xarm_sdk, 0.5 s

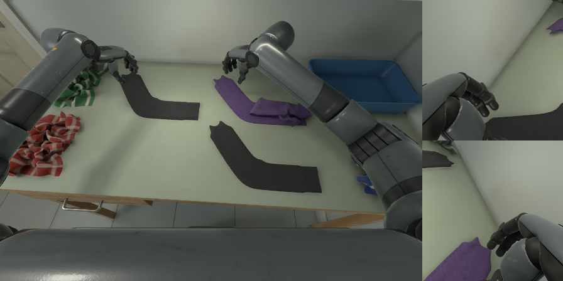R 677 -85 879, 5 4 -100, 79 61 7, 47, tips 17 15 124, 26 79 125, 6 79 125, -15 79 121. L 678 307 881, 8 -6 -100, -86 50 -10, 43, tips 17 -17 123, 26 -76 125, 6 -77 124, -15 -77 121. Base. Head 0 60. Camera 117 0 1371, 50 0 -87, 0 -100 0
right.set_servo_cartesian([677.4, -85.2, 879.4, 176.2, -0.3, 127.7])
right.set_gripper_position(420)
right.move_thumb(16.9, 14.9, 123.7)
right.move_index(26.5, 78.8, 124.5)
right.move_middle(5.6, 78.7, 124.8)
right.move_ring(-15.4, 78.7, 120.9)
left.set_servo_cartesian([678.1, 307.1, 880.7, -174.4, -0.5, -120.3])
left.set_gripper_position(385)
left.move_thumb(16.9, -16.6, 123.4)
left.move_index(26.2, -76.4, 124.7)
left.move_middle(5.6, -76.8, 124.3)
left.move_ring(-15.3, -77.2, 120.9)
base.move(0.0, 0.0, 0.0)
head.move(0.0, 60.2)

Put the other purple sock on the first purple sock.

right.set_servo_cartesian([707.6, -47.9, 840.7, 179.5, 0.5, 120.3])
right.set_gripper_position(416)
right.move_thumb(17.0, 14.6, 123.8)
right.move_index(26.9, 79.1, 124.8)
right.move_middle(5.6, 78.6, 124.5)
left.set_servo_cartesian([677.9, 307.0, 880.8, -174.4, -0.6, -120.3])
left.set_gripper_position(386)
left.move_thumb(17.0, -16.3, 123.4)
left.move_index(26.3, -76.3, 124.7)
left.move_middle(5.6, -77.5, 124.4)
left.move_ring(-15.7, -76.6, 120.8)
base.move(-0.1, 0.0, 0.0)
